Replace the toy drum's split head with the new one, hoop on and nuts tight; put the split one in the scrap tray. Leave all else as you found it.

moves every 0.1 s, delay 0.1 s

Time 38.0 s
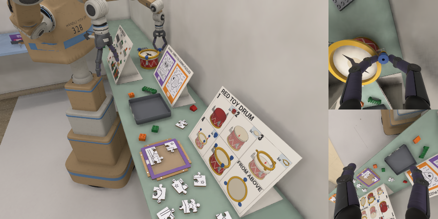C539 R435606462500600500536500593126t500426646i500574647e394523429 L487662639500600500597500523020t500519645i500482646e442566653

L499500500500444500500
L499500500500446500500t500488496
L499500499500446500500
L499500499500446500500
L499500500500444500500
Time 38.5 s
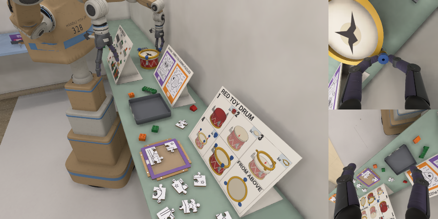C539 R435606462500600500536500593126t500426646i500574647e394523429 L487662639500600500543500590019t500519645i500483646e441570654

L498500500500444500500e499502500
L498500500500445500500
L499500499500445500500e501498498
L499501500500445500500
L499500500500444499500e499497501
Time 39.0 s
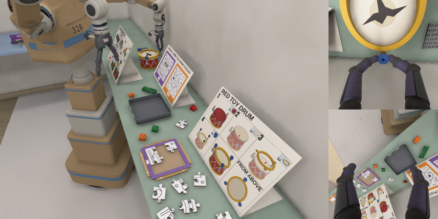C539 R435606462500600500536500593126t500426646i500574647e394523429 L487662639500600500439499579019t500519646i500483646e441572654

L499500500500445499500
L499500500500444500500e500497499
L499500500499444500500
L499500500500445500500e499498499
L498500500500445500500
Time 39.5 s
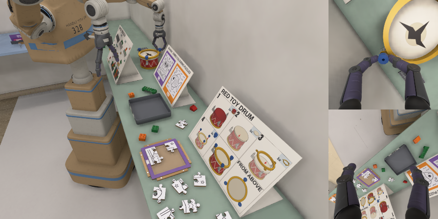C539 R435606462500600500536500593126t500426646i500574647e394523429 L487662639500600500400500490019t500518645i500482646e441571654

L499500499500449500500
L499501500500467500500
L499500500500487499500
hold
L499500500500500500500
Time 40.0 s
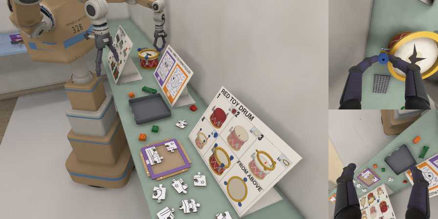C539 R435606462500600500536500593126t500426646i500574647e394523429 L487662639500600500423500436019t500518646i500482646e441573655

hold
hold
Lt500491497i500514495
L499500500500501500500t500497499i500505499
Lt500501500i500499500
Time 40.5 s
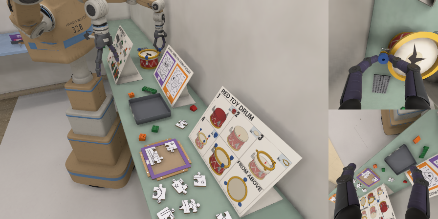C539 R435606462500600500536500593126t500426646i500574647e394523429 L487662639500600500422500437020t500519646i500482646e441573654

L499500500500505500500t500503500i500497500
L499499499500525500500t500504500i500495500
L499499499500546499500e502489500
L499499500500558499500
L498500501500560500500t500502500i500498500
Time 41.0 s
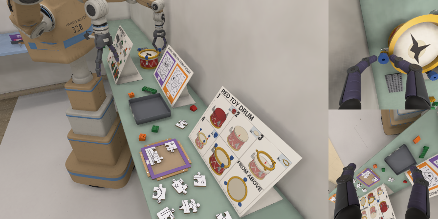C539 R435606462500600500536500593126t500426646i500574647e394523429 L487661639500600500403500477029t500523646i500478646e441571654

L498500500500560500500
L499500499500559500500i500499500
L499501500500561500500i500499500
L500501500500560500500e504489495
L499500500500560500500
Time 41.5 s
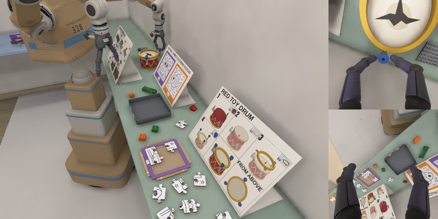C539 R435606462500600500536500593126t500426646i500574647e394523429 L487661639500600500434500575032t500525646i500476646e442567654

L499500500500561500500
L498501500500561500500e502497499
L499500500500560500500e500502499
L499500500500561499500
L499501500500559499500
